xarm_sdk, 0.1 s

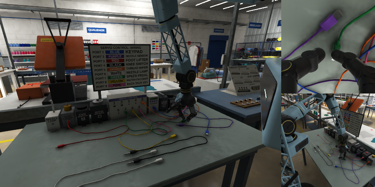R 475 -371 42, -3 -15 -99, 98 -21 0, 10, tips 0 -17 176, 30 125 157, 0 16 178, -30 125 157. Camera 196 412 451, 61 -73 -30, -77 -64 -1
arm.set_servo_cartesian([474.6, -370.9, 41.7, 179.9, 8.7, 77.6])
arm.set_gripper_position(55)
arm.move_thumb(0.0, -17.4, 175.9)
arm.move_index(30.3, 124.8, 156.9)
arm.move_middle(0.0, 15.7, 178.0)
arm.move_ring(-30.3, 125.2, 156.6)

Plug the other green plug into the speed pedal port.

arm.set_servo_cartesian([474.2, -370.8, 39.3, 179.9, 8.7, 77.2])
arm.set_gripper_position(53)
arm.move_thumb(0.0, -17.8, 176.0)
arm.move_index(30.3, 125.1, 157.0)
arm.move_ring(-30.3, 124.4, 157.0)
